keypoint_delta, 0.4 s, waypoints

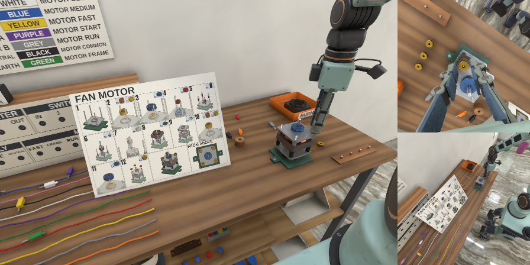R 322 346 496, 0 100 0, -39 0 -92, 26. Base. Camera 489, -3 59 81, 100 6 0

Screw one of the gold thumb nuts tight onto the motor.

R500511500471499502529499498
